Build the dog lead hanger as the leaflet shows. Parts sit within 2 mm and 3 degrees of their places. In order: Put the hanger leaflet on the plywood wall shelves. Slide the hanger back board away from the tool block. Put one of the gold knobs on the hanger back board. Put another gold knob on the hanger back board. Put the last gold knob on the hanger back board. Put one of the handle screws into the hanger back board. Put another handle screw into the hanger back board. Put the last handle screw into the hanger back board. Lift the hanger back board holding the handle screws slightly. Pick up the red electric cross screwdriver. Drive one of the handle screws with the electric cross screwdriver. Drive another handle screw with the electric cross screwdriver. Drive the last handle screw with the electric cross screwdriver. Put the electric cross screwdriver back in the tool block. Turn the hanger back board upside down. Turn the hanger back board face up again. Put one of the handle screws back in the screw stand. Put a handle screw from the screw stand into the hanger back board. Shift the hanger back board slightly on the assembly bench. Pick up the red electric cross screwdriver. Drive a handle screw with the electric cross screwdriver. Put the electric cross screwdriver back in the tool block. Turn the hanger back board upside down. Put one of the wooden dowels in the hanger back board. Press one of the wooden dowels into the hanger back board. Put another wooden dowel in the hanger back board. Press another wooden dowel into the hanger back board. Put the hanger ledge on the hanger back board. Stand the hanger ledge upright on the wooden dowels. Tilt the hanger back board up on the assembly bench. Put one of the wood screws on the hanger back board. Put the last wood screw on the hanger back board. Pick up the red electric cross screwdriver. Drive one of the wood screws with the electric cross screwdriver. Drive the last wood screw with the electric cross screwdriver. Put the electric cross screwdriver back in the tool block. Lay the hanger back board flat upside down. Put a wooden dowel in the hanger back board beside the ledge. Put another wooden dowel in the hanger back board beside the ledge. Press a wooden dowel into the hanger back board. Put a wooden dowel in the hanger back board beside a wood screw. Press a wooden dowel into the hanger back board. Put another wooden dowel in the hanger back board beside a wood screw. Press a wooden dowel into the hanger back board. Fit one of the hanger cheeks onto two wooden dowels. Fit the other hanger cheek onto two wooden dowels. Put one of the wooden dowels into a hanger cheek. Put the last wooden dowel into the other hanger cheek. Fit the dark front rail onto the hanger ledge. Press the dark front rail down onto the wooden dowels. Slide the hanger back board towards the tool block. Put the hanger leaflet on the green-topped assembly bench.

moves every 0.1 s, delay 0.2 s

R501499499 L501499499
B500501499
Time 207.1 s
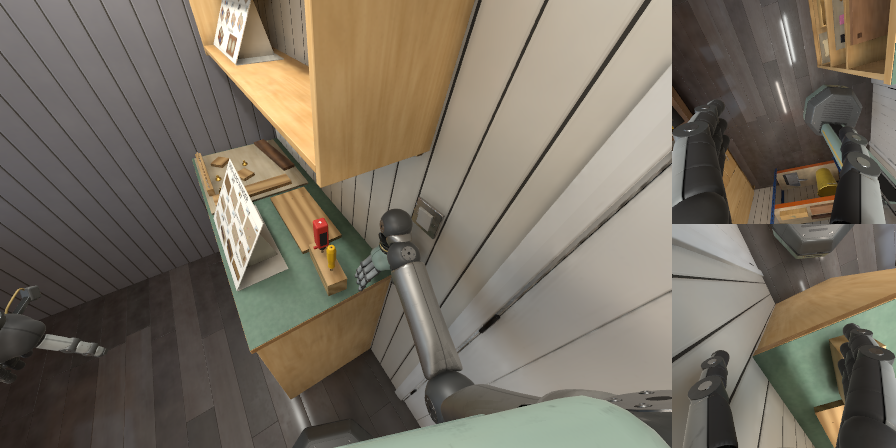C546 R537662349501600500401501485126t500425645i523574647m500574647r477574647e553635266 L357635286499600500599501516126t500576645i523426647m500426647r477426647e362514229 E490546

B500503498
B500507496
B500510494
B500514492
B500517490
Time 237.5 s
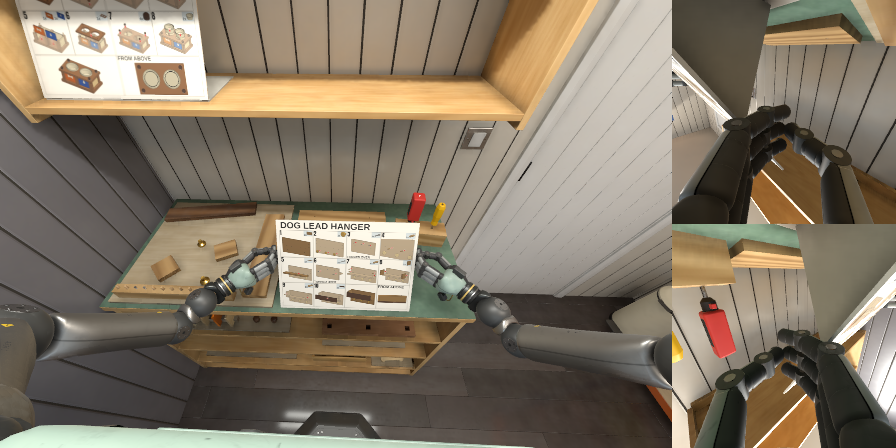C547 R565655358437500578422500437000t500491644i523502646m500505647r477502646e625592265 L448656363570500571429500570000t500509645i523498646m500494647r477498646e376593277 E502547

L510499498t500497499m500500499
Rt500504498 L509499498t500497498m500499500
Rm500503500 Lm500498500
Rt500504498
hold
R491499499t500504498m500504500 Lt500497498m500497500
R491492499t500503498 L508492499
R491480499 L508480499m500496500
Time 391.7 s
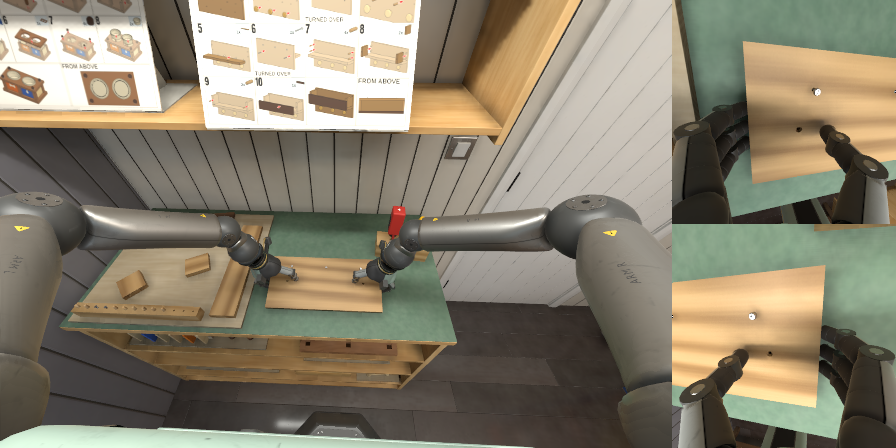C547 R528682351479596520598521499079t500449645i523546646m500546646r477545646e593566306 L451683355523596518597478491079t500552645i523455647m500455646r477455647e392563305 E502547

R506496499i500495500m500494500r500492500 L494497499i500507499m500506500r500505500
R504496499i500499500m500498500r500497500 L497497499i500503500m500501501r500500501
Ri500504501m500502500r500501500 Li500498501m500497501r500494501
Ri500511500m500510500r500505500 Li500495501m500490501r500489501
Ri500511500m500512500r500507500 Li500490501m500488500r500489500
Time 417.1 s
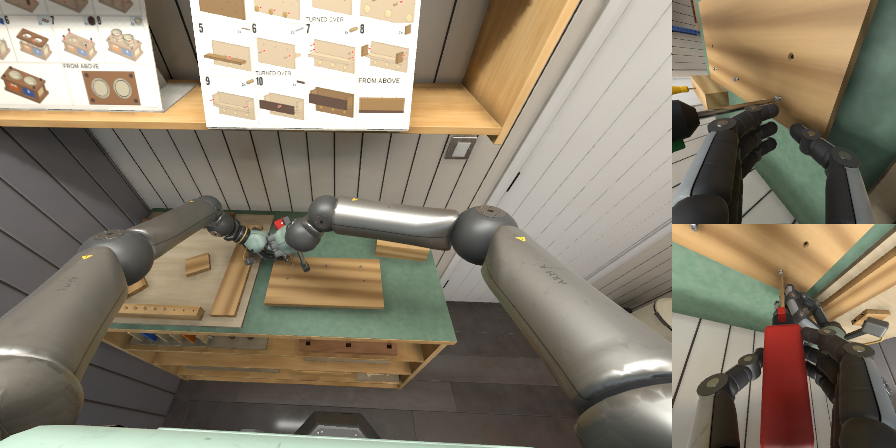C547 R462644368466575556415502447035t500474644i523527646m500526646r477526646e560577312 L451677375569572501428570499013t500516644i523485646m500485647r477485646e406585307 E502547

hold
hold
R501506499
R501507499
Lt500514504
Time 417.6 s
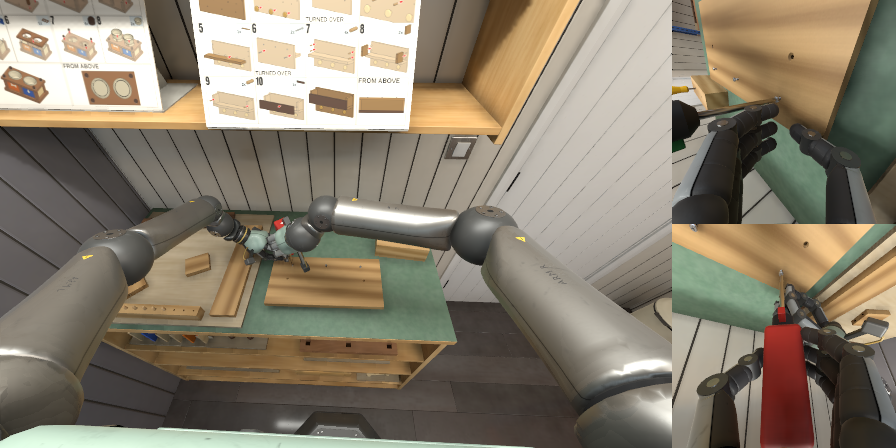C547 R462645368466576556415502447035t500474644i523527646m500526646r477526646e560577312 L451677375569572501428569499013t500516644i523485646m500485647r477485646e406585307 E502547

hold
hold
R502507499
hold
hold
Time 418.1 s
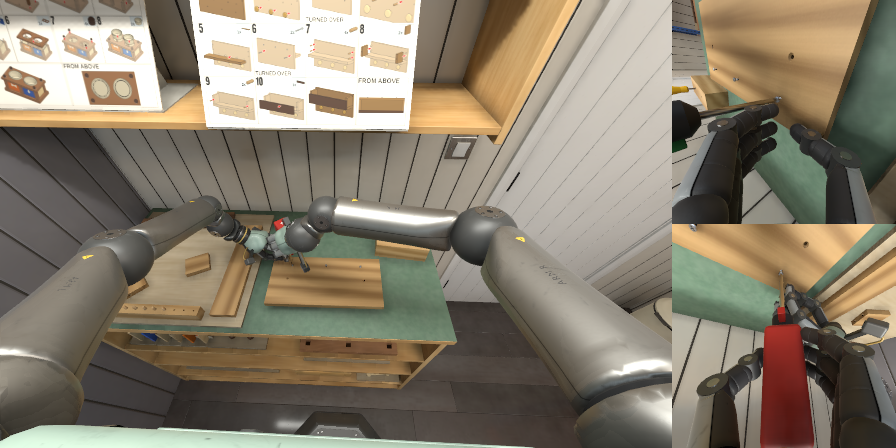C547 R462645368466575556415502447035t500473644i523527646m500526646r477526646e560577312 L451677375569572501428569499013t500516644i523485646m500485647r477485646e406585308 E502547

hold
hold
hold
Lt500514505
R501507499
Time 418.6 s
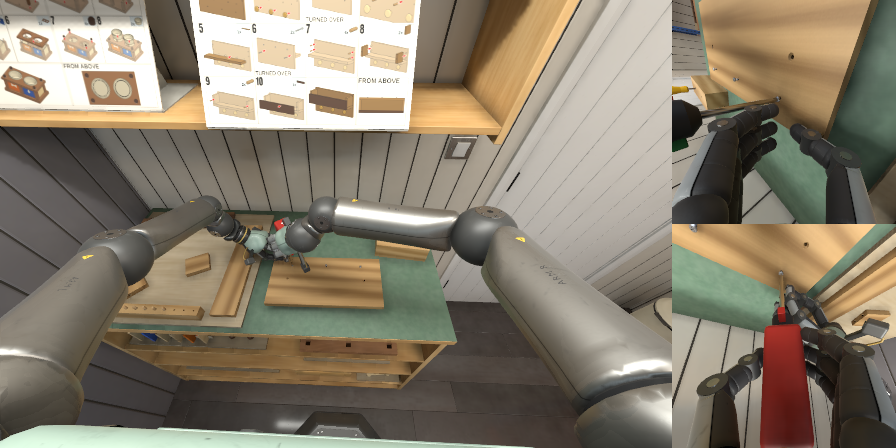C547 R462645368466575556416502447035t500473644i523527646m500526646r477526646e560577312 L451677375569572501428569499013t500516644i523485646m500485647r477485646e406585308 E502547

hold
hold
hold
hold
R502507500
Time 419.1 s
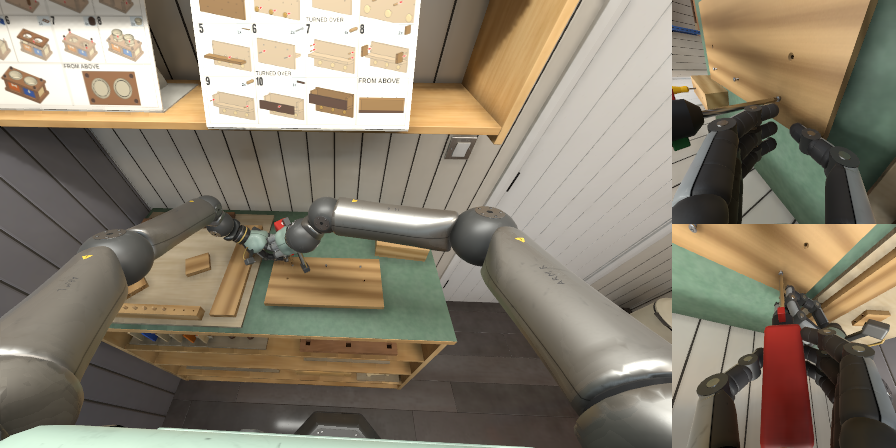C547 R462645368466575556416502447035t500473644i523526646m500526646r477526646e560577312 L451677375569572501428569499013t500516645i523485646m500485647r477485646e406585308 E502547

Lt500514503
R502507499
hold
hold
hold
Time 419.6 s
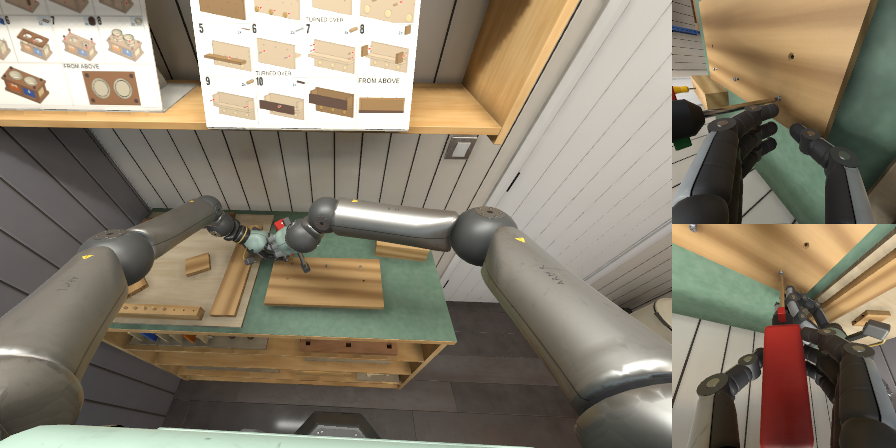C547 R462645368466575556416502447035t500473644i523526646m500526646r477526646e560577312 L451677375569572501428569499013t500516645i523485646m500485647r477485646e406585308 E502547

hold
hold
hold
hold
hold
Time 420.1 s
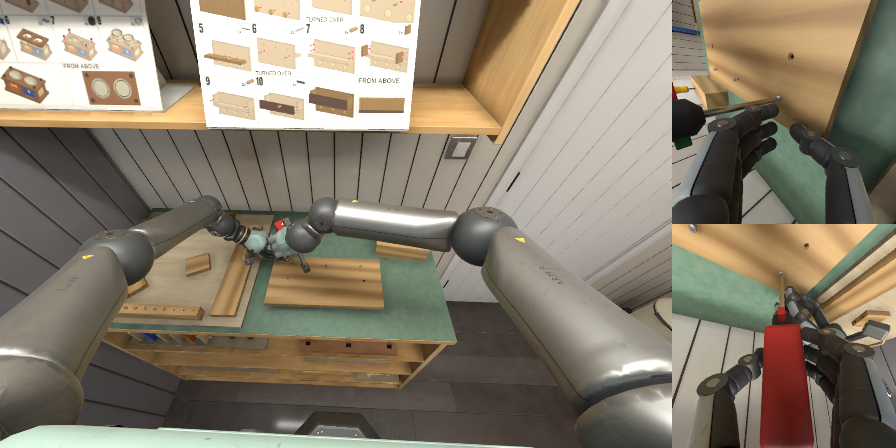C547 R462646368466575556416502446035t500473644i523526646m500526646r477526646e560577312 L451677375569572501428569499013t500516644i523485646m500485647r477485646e406585308 E502547

hold
Lt500513503
hold
hold
hold
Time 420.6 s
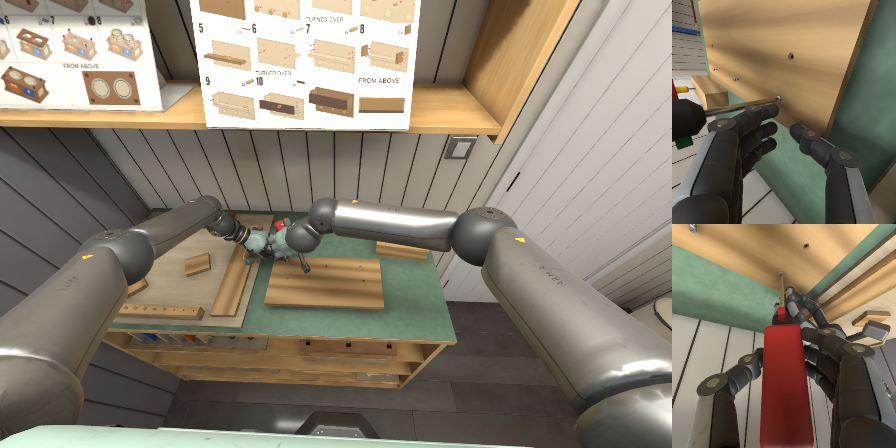C547 R462646368466575556416502446035t500473644i523526646m500526646r477526646e560577312 L451677375569572501428569499013t500516644i523485646m500485647r477485646e406585307 E502547

hold
hold
Lt500513504
hold
hold
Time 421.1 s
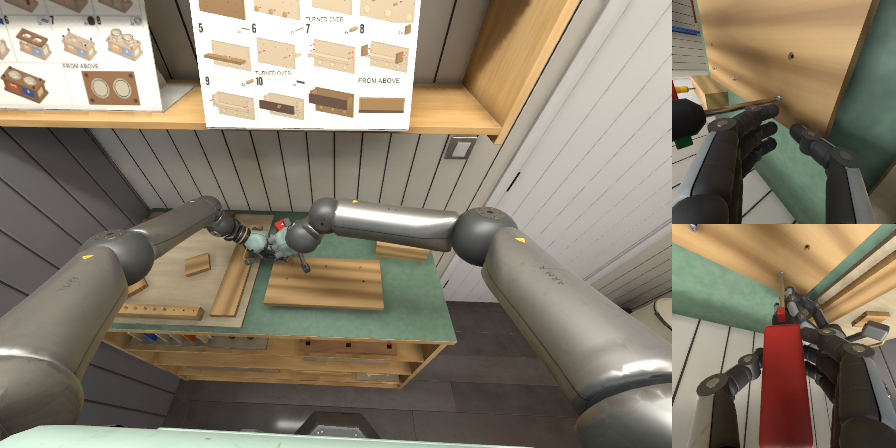C547 R462646368466576556416502446035t500473644i523526646m500526646r477526646e561577312 L451677375570572501428570499013t500516644i523485646m500485647r477485646e406585307 E502547

hold
hold
hold
hold
hold
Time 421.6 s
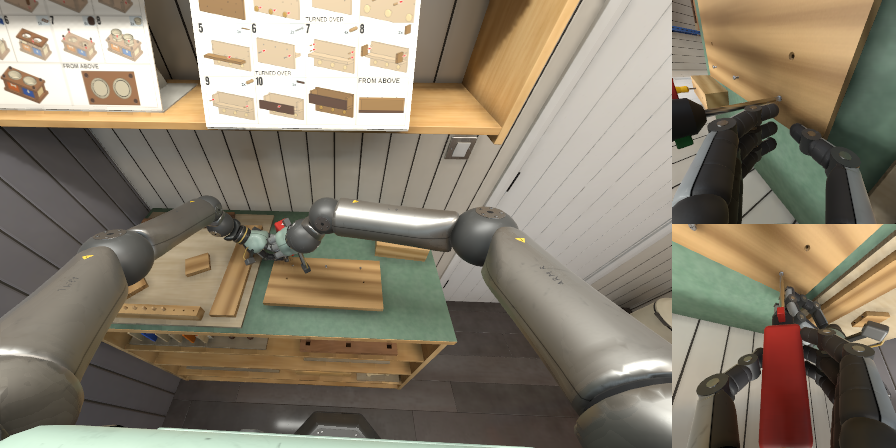C547 R462646367466576556416502446035t500473644i523526646m500526646r477526646e561577312 L451677375570572501428570499013t500516644i523485646m500485647r477485646e406585307 E502547

hold
hold
hold
R501497499
R502489498
R502484499
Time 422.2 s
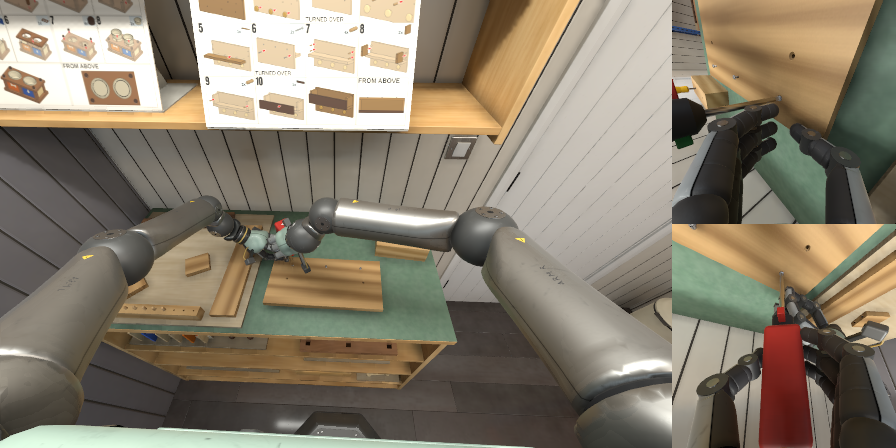C547 R462646367466576556416502446035t500473644i523526646m500526646r477526646e561577312 L451677375570572501428570499013t500516644i523485646m500485647r477485646e406585307 E502547

R505482499500501500500
R512488498
R519493498
R530496498e527494499 Lt500514504
R539496498
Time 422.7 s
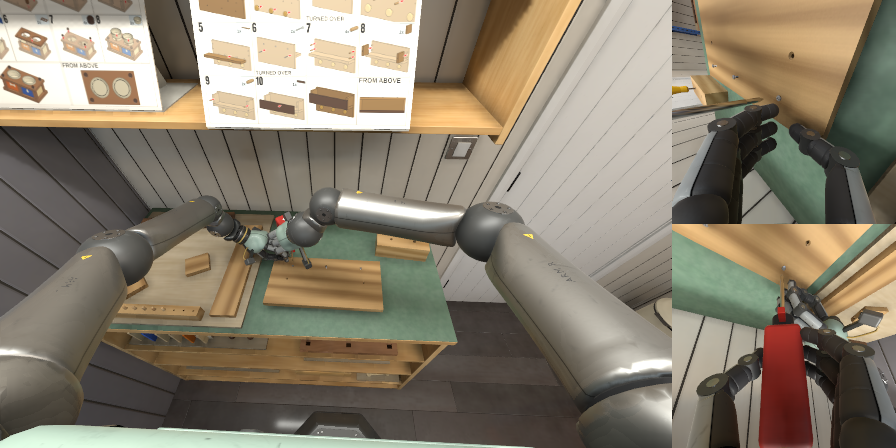C547 R464640367467576556415502447035t500473644i523526646m500526646r477526646e563575312 L451677375570572501428570499013t500515644i523485646m500485647r477485646e406585307 E502547

R544496498
R543497497
R535497498 Lt500515504
R524499498
R515505499
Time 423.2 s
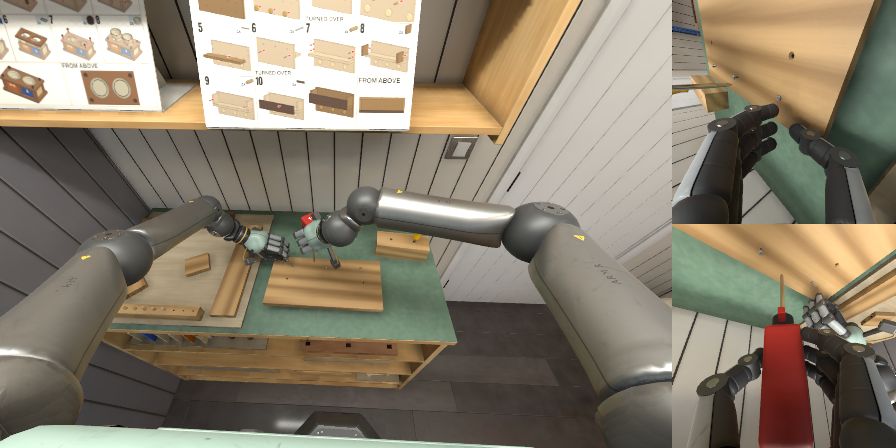C547 R482638366467576556415502447035t500473644i523526646m500526646r477526646e582573309 L451677375570572501428570499013t500515644i523485646m500485647r477485646e406585307 E502547

R508509499
R504507500
hold
R500499499
hold
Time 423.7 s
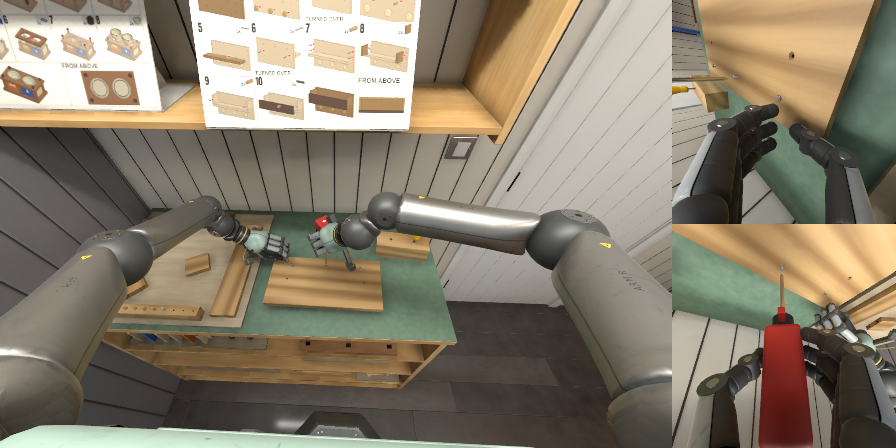C547 R492641365467576556415502447035t500473644i523526646m500526646r477526646e589574306 L451677375570572501428570499013t500515644i523485646m500485647r477485646e406585307 E502547

hold
hold
Lt500515504
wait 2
R501502497
R501504495
R501504496
R500502499 Lt500516504
R500502500
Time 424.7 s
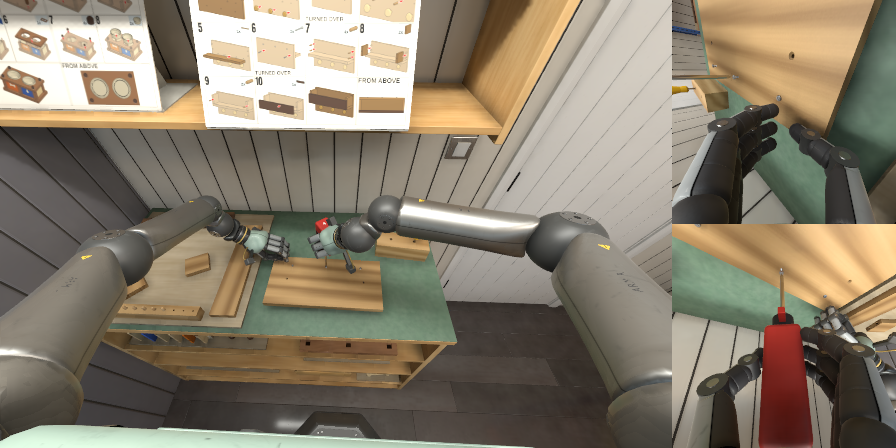C547 R492642365467576556415502447035t500473644i523526646m500526646r477526646e589575306 L451677375570572501428570499013t500515644i523485646m500485647r477485646e406585307 E502547

R500502500
R501502499
R501503499
R501504499
R500506500
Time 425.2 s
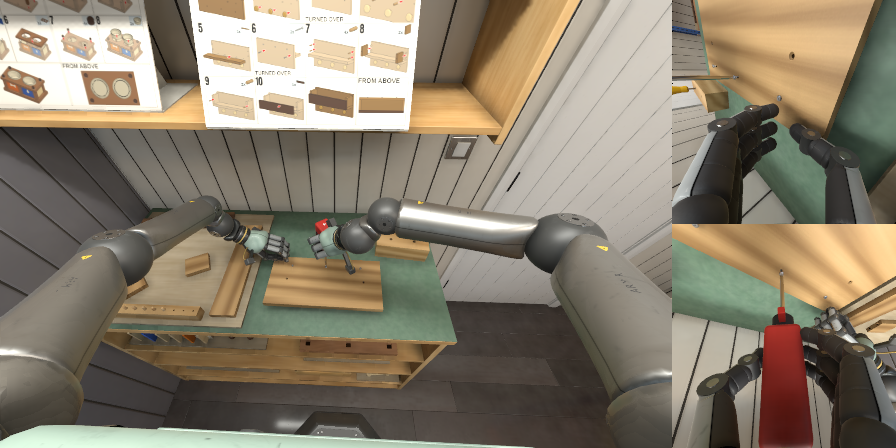C547 R492643365467576556415502447035t500473644i523526646m500526646r477526646e589575306 L451677375570572501428570499013t500516644i523485646m500485647r477485646e406585307 E502547

R500507500
R501508499
R501507499
R501508499
hold
